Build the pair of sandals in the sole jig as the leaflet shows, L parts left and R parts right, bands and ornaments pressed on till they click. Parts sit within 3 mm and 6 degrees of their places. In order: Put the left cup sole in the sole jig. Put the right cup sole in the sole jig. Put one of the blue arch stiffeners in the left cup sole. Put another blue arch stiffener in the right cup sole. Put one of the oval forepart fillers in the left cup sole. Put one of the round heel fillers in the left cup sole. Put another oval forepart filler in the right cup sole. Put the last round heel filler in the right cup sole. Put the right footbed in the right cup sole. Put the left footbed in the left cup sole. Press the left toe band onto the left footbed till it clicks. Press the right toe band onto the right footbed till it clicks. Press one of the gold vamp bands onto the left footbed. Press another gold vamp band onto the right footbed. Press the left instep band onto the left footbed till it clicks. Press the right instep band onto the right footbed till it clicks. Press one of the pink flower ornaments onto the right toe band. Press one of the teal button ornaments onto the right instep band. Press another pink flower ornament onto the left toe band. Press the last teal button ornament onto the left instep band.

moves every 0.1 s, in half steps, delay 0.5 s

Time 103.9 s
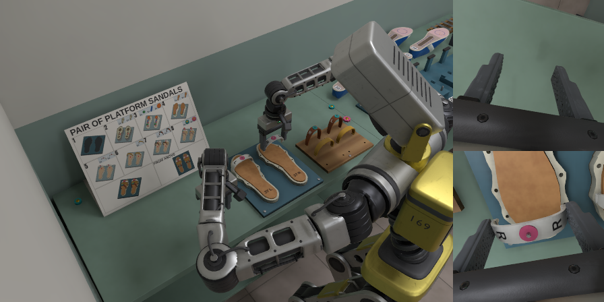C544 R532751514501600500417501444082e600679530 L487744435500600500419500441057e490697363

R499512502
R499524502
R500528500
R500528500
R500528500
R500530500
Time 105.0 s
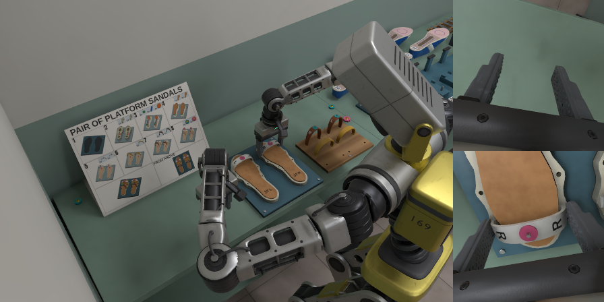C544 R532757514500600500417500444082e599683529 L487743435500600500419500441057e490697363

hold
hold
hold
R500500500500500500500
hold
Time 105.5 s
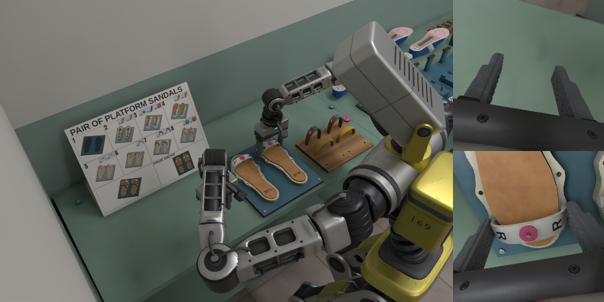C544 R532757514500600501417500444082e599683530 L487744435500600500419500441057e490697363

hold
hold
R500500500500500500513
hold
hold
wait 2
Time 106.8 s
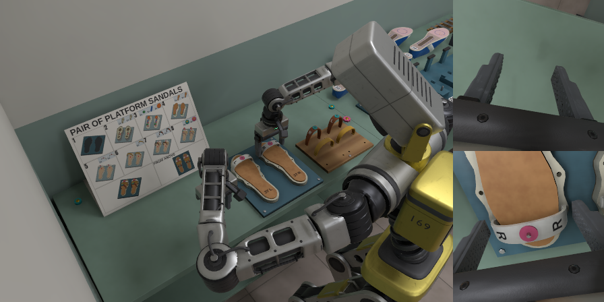C544 R532756514500600501417500444095e599682530 L487743435500600500419500441057e490697363

R604472506
R611482507
R612492505
R611498507
R600508506
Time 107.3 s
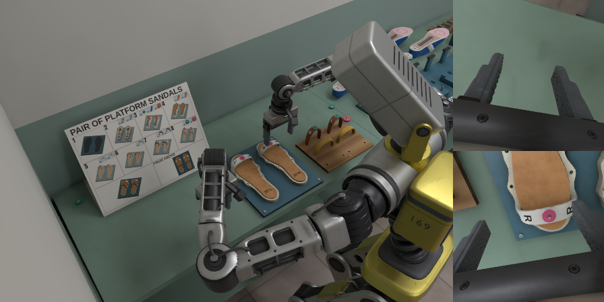C544 R544743515500600501417500444095e612674535 L487744435500600500419500441057e490697363

R587518505e586508498
R558526503e555508496
R531530501
R513522501
hold
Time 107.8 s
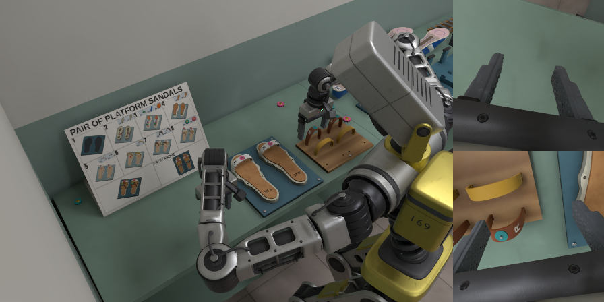C544 R572741516499600500417500444095e640674539 L487743435500600500419500441057e490697363

R500502500
hold
hold
R499514502
R499532502498498499500
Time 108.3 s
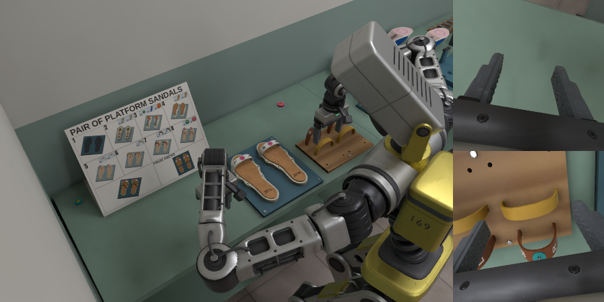C544 R581746517500600500417500444095e648676539 L487743435500600500419500441057e490697363

R499550502
R499558502
R500552500
R500538500
R500520500
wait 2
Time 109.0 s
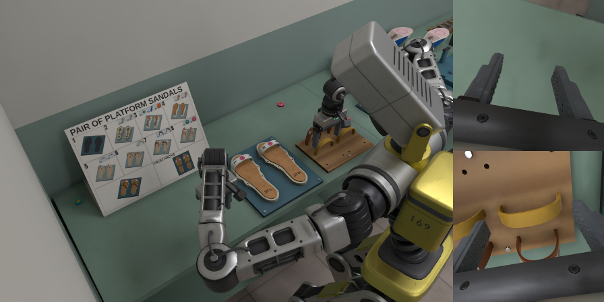C544 R581754517501600499418500443095e646680539 L487743435500600500419500441057e490697363

hold
hold
R500500500500500500460
R500500500500500500460
R500500500500500500490
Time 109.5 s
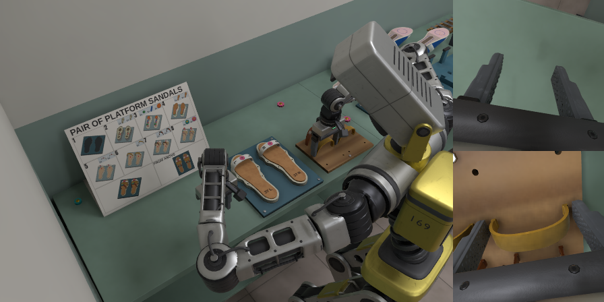C544 R581761517501600499418500443095e645682539 L487743435500600500419500441057e490697363

R500500500500500500490
R500492500500500500490
R500472500
R489456496
R460454485e464476503
R432464471e421476502
R407476462e398482498
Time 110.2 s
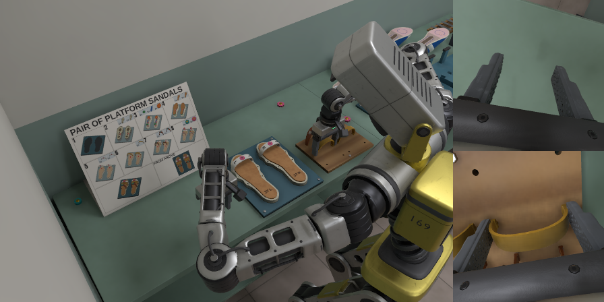C544 R581761517501600499418500443083e645682539 L487744435500600500419500441057e490697363

R394486456
R387494455
R387498453
R387498453
R387498453
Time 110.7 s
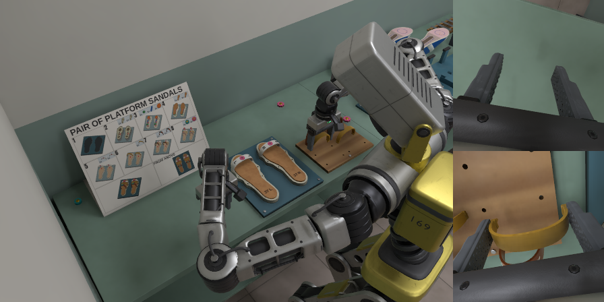C544 R571751513501600499418500443083e632677539 L487743435500600500419500441057e490697363

R387498453
R389500456
R399502459
R417508467
R443516479
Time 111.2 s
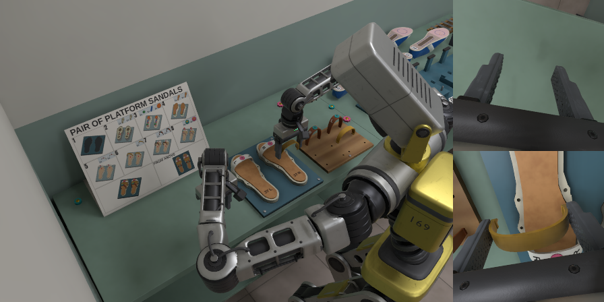C544 R540749501501600499418501443083e600679530 L487743435500600500419500441057e490697363

R467520489
R485512498
hold
hold
R502514501
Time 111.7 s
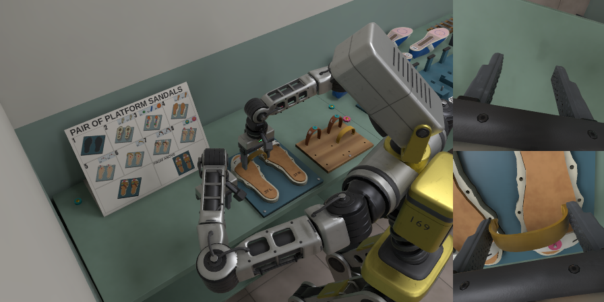C544 R514750490501600499418500443083e580683513 L487744435500600500419500441057e490698363

R502526501
R502530501
R500526500
R500526500
R500532500
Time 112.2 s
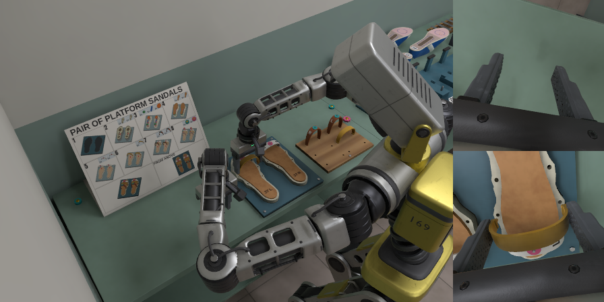C544 R511752489500600499418500443083e578685512 L487743435500600500419500441057e490697363

R500534500
R502530501
R502518501
R500508500
R500506500
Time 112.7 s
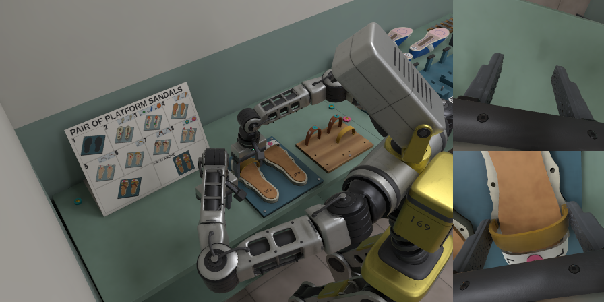C544 R511757489500600499418500443083e578687511 L487743435500600500419500441057e490697363

R500504500
hold
hold
R500500500500500500500
hold
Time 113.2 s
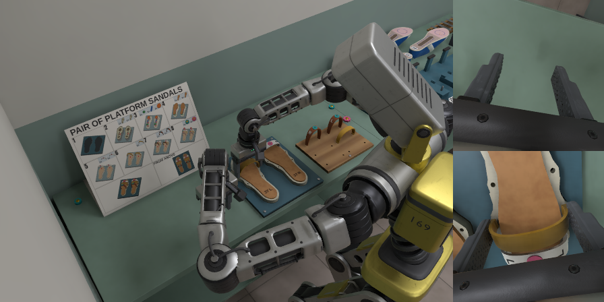C544 R511757489500600500418500443083e578687511 L487744435500600500419500441057e490698363

hold
hold
R500500500500500500513
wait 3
R500494500
R500478500
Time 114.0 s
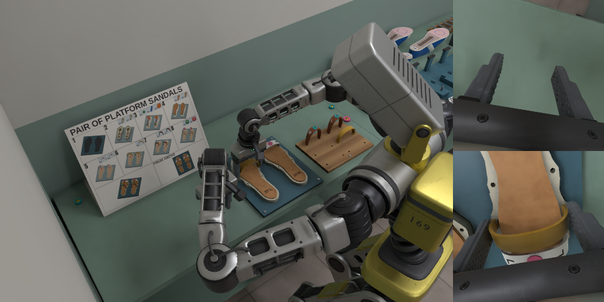C544 R511757489500600500418500443097e578687511 L487743435500600500419500441057e490697363

R507458504
R521438512
R546430524
R578440537
R602460548
R612478554
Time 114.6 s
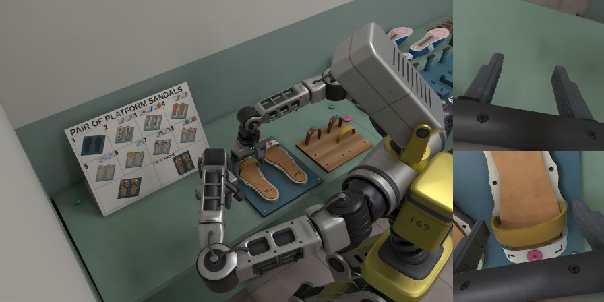C544 R512753489500600500418500443096e579684512 L487744435500600500419500441057e490697363

R616490556
R617500557
R617506557
R617508557e620502531
R616508556e626500520
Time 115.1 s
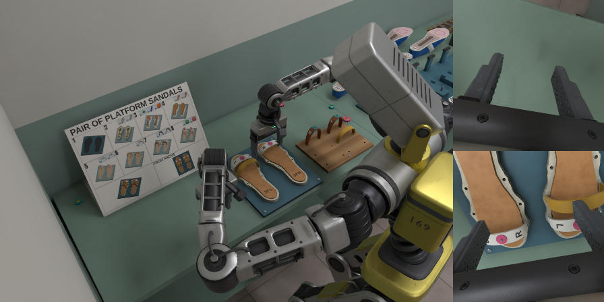C544 R533739499499600500418499443096e599675529 L487744435500600500419500441057e490698363

R616510556
R618510555
R618510555
R612510554
R605512550
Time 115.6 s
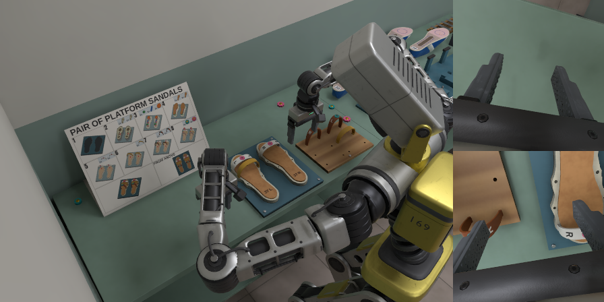C544 R564740514500600500418499443096e632675539 L487743435500600500419500441057e490697363

R588516543
R560522529
R534522517
hold
hold
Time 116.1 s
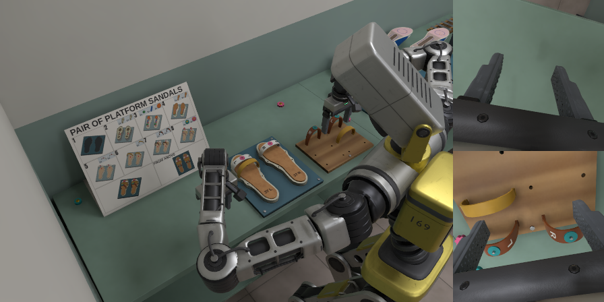C544 R595743528500600500418499443096e667680533 L487744435500600500419500441057e490697363

hold
R500500500
R500502500
R500516500
R499534502
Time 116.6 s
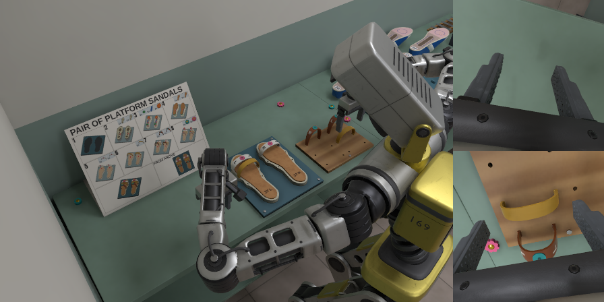C544 R604746532500600499418500443096e675682529 L487743435500600500419500441057e490697363

R499548502
R499556502
R500550500
R500538500
R500522500
hold
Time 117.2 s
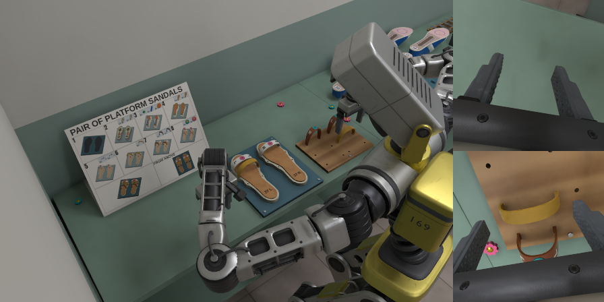C544 R604751533500600500418500443096e674683530 L487743435500600500419500441057e490697363

hold
hold
hold
R500500500500500500460
R500500500500500500460
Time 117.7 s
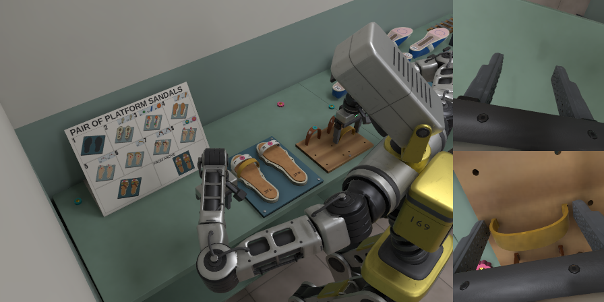C544 R604761533500600500418500443096e672685531 L487743435500600500419500441057e490697363

R500500500500500500460
R500500500500500500490
R500498500500500500490
R500482500500500500490
R498462499
R475462484e481486510 Le500502500
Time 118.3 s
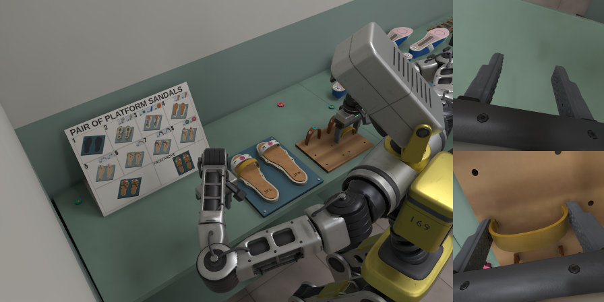C544 R604761533500600500418500443083e672685531 L487744435500600500419500441057e490697363

R444476464e446484527
R421486449e413486536
R408490439
R401490435
R398490436
R397490442
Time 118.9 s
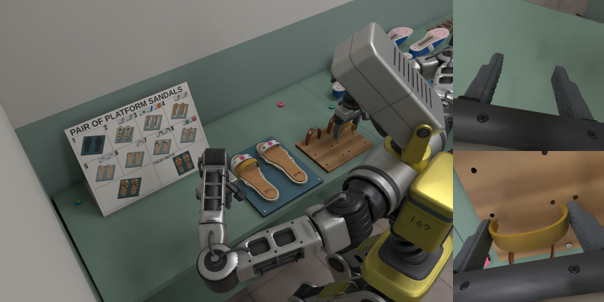C544 R598754529500600500418500443083e668683533 L487743435500600500419500441057e490698363

R394492448e380492497
R389492456e382490486
R387490464
R394492480
R405496497
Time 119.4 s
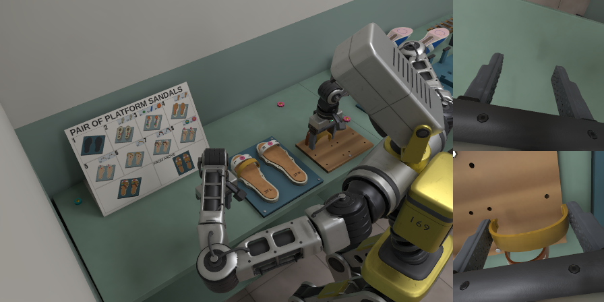C544 R571752513501600500417501444083e636681540 L487743435500600500419500441057e490698363

R430506507
R459520507
R483518506
hold
R500502500
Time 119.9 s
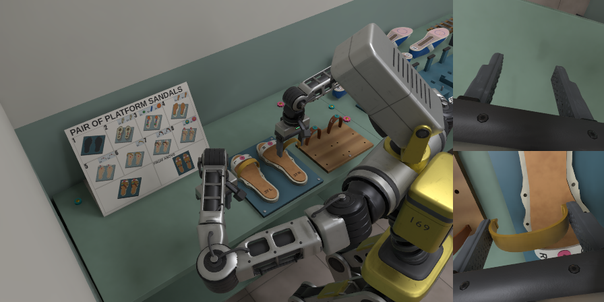C544 R543750506501600499417500444083e608680534 L487744435500600500419500441057e490698363

hold
hold
hold
R500512500
R500524500500502500500
R500530500
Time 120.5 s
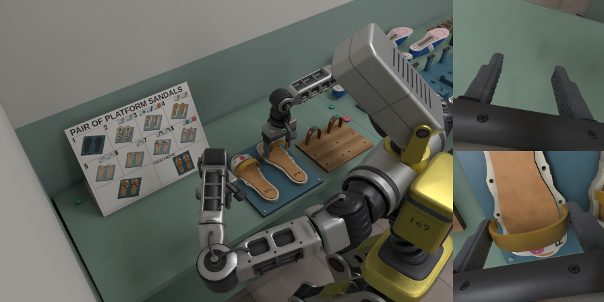C544 R537752507500600500418500443083e603682532 L487744435500600500419500441057e490698363

R499526502
R500526500
R502532501
R502534501
R500530500
R500518500
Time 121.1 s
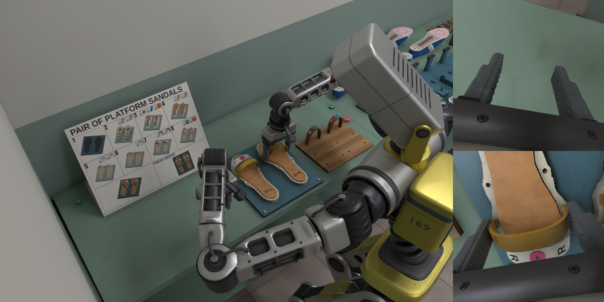C544 R537757507500600500417500444083e603685531 L487743435500600500419500441057e490698363

R500508500
R500504500
hold
hold
hold
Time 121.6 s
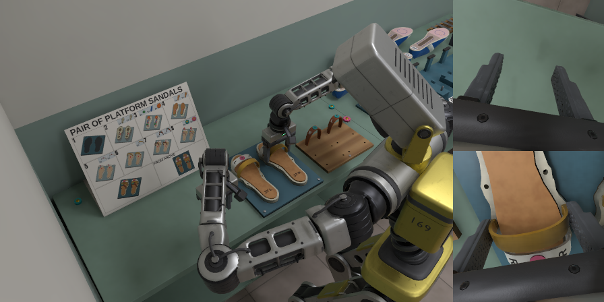C544 R537757507500600500417500444083e603685531 L487743435500600500419500441057e490698363

R500500500500500500500
hold
hold
hold
R500500500500500500513
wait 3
